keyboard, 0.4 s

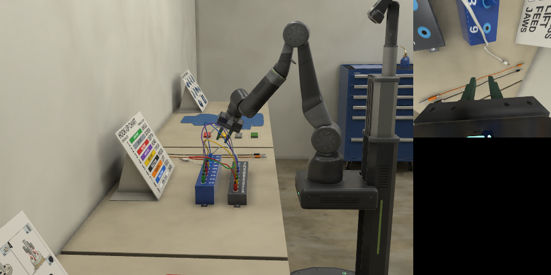R 58 555 2126, -36 86 36, -92 -40 4, 28. Base. Camera 1487, -1 25 97, 100 2 0

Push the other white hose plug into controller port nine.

> a49 f21 w53 i19 q17 l8
